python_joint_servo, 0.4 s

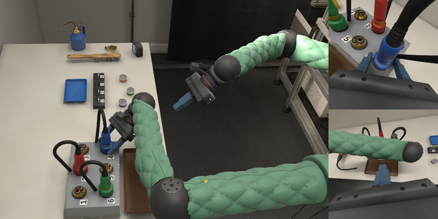R joints 82 0 -75 102 -123 63 35, 627 430 311, 29 71 -64, 93 -37 0, 0. L joints 89 63 -104 99 -136 102 121, 783 619 101, 8 76 -64, 99 -11 0, 59. Torso joints 654. Camera 45 1106 1183, 49 -51 -71, -67 -74 8
right.servo_j([1.429, -0.006, -1.314, 1.782, -2.155, 1.106, 0.615])
right.gripper.move(0.000)
left.servo_j([1.552, 1.107, -1.808, 1.731, -2.375, 1.786, 2.113])
left.gripper.move(0.059)
torso.move(0.654)

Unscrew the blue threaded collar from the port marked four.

right.servo_j([1.432, -0.006, -1.310, 1.780, -2.150, 1.108, 0.613])
left.servo_j([1.603, 1.273, -1.876, 1.905, -2.566, 1.362, 1.746])
torso.move(0.650)
